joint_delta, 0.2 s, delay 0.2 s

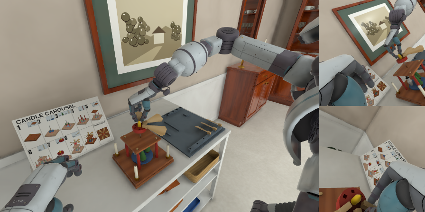R joints 133 15 -108 101 67 -48 57, 714 213 254, 9 2 -100, 74 67 8, 1, tips 22 42 153, 24 72 156, 9 56 79. L joints 28 50 43 99 104 -89 -46, 559 600 295, 37 -35 -86, -61 60 -51, 62, tips 22 -17 153, 30 -99 154, 6 -99 154. Torso joints 449. Camera 224 640 664, 56 -68 -47, -77 -63 -2

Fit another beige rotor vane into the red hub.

R500500500500500500500508t500493500i499510499m500498503 L500500500500500500500501t500500500i500500500m500500500
